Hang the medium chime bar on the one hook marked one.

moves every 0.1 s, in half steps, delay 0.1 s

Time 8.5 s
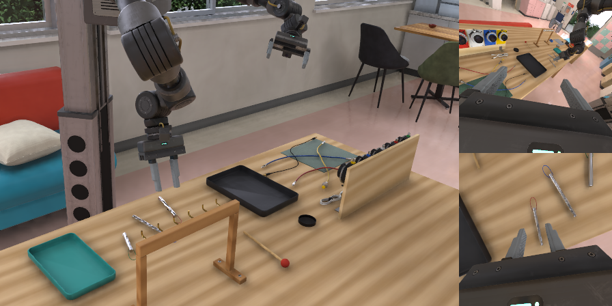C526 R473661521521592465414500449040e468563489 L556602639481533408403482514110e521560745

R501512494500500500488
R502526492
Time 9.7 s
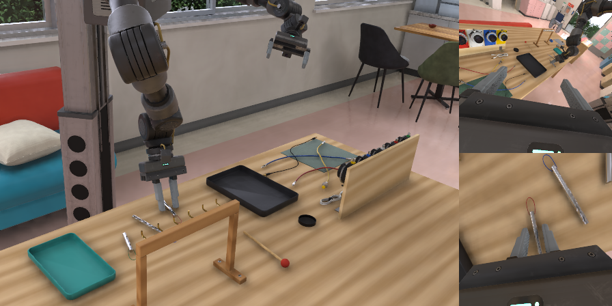C526 R475673517521591465414500449028e461565487 L556602639481533408403482514110e521560745

hold
hold
hold
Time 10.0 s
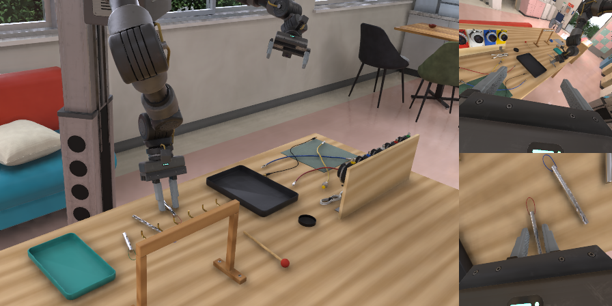C526 R475673517521591465414500449021e461565487 L556602639481533408403482514110e521560745

hold
hold
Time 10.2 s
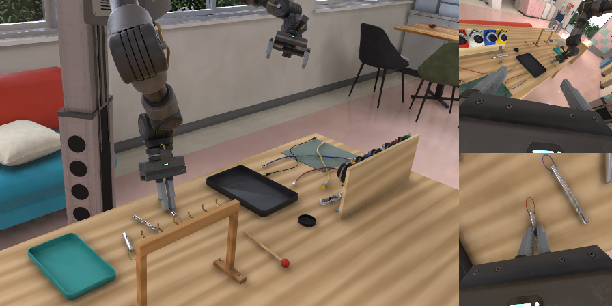C526 R475673517521591465414500449008e461565487 L556602639481533408403482514110e521560745

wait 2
R501486497
R501468494
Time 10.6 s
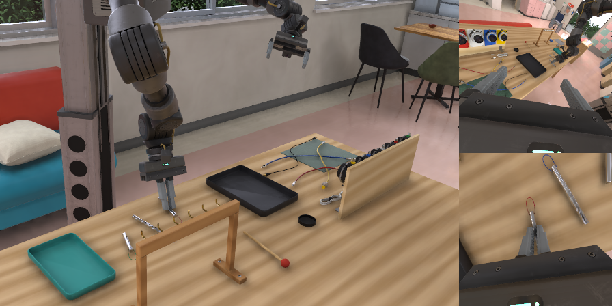C526 R475673517521591465414500449008e461565487 L556602639481533408403482514110e521560745

R507448486496502498500
R513434472491504497500
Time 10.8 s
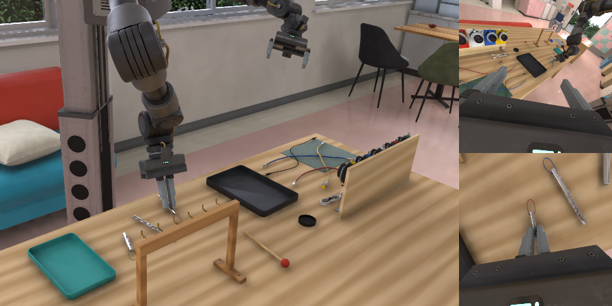C526 R475671517521592465414500449008e460563486 L556602639481533408403482514110e521560745

R524422456487506494500
R532414439486506493500
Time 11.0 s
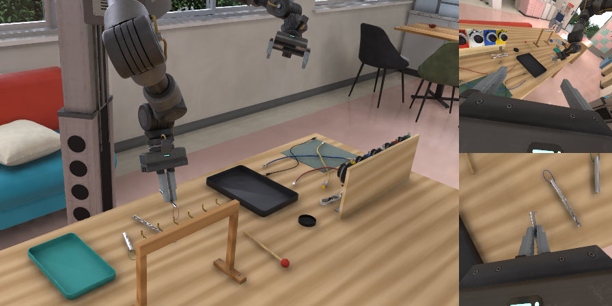C526 R476665515522591463414500450008e460561484 L556602639481533408403482514110e521560745

R539414427486506493500
R539418420487506494500
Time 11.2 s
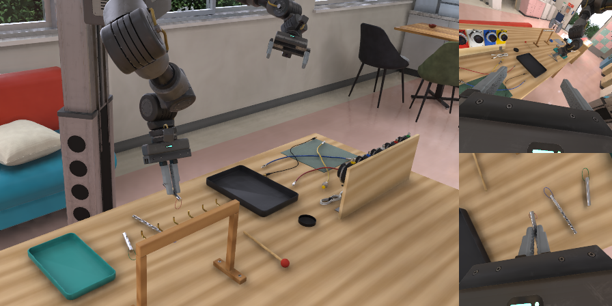C526 R479656510523588459413500451008e459557483 L556602639481533408403482514110e521560745

R539422417487506494500
R540424419487504494500e468442480
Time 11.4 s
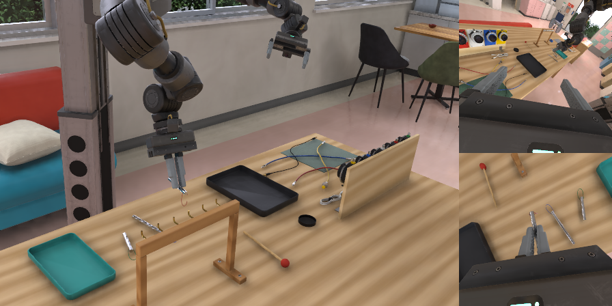C526 R483648503524586455412500453008e457552481 L556602639481533408403482514110e521560745

R542426418486504493500e466442481
R542428418486506493500e464454485
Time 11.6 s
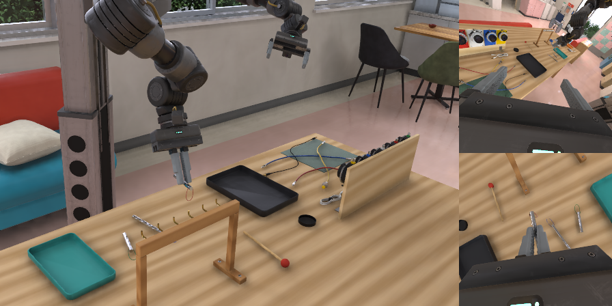C526 R487640495525584451411500454008e454546478 L556602639481533408403482514110e521560745

R538436423486506493500e466464488
R533446433487506494500e475478490
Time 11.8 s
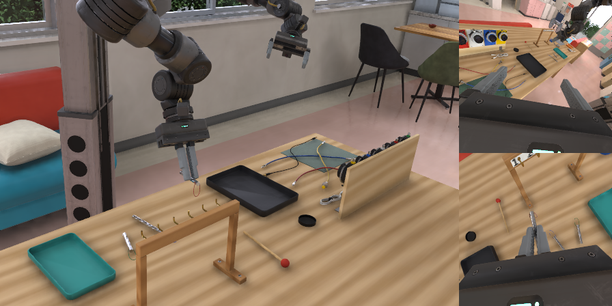C526 R491633487526581447410500456008e450541477 L556602639481533408403482514110e521560745

R525458450488504493500e485484495
R518470465490504495500
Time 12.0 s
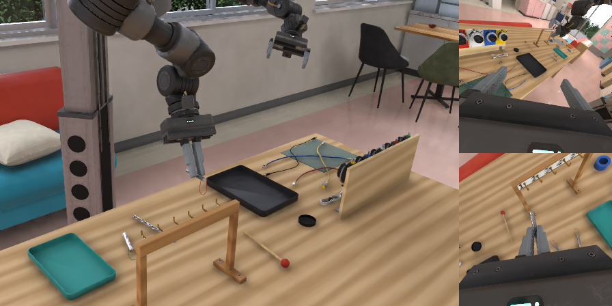C526 R494628480527578443410500457008e447538476 L556602639481533408403482514110e521560745

R509484480
R505494492
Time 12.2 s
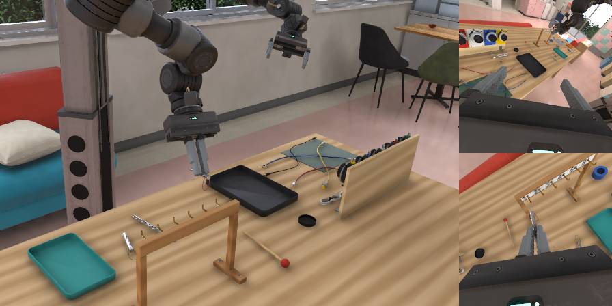C526 R496625476527575440409500458008e447537476 L556602639481533408403482514110e521560745

hold
hold
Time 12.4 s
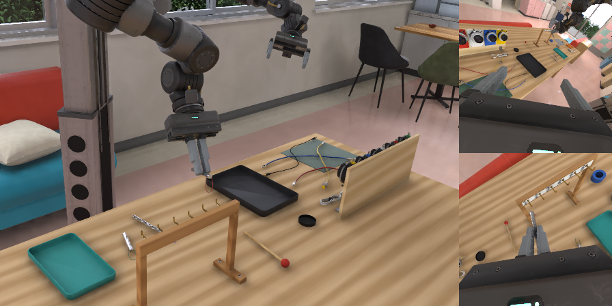C526 R497624475527575439409500459008e447537476 L556602639481533408403482514110e521560745

hold
hold
